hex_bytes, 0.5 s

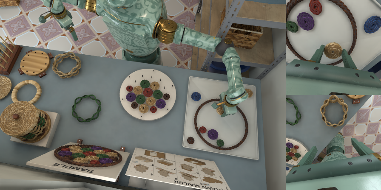R -401 860 743, 0 100 -1, -68 0 73, 110. L 412 1057 373, 1 100 -1, -10 1 99, 55. Base. Camera 1140, -1 92 40, 100 1 0

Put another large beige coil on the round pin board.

800800800800800800000DE486D7F78047F9BCD8C5800800800
